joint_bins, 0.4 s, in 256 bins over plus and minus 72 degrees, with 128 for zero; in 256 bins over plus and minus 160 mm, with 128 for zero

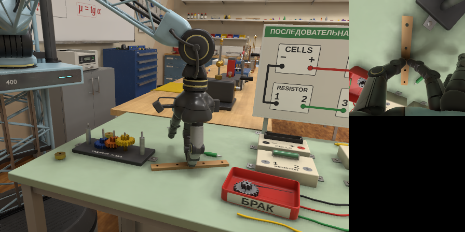R joints 14 61 41 74 -41 60 -109, 870 120 850, 0 0 -100, -78 62 0, 1, tips 0 -14 176, 30 124 157, 0 10 179, -30 122 159. Torso joints 475. Camera 1235 -385 1148, -62 73 -29, 76 65 3

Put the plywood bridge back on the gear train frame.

128 127 128 128 128 129 128 0 128 129 127 128 120 134 128 126 127 128 118 136 128
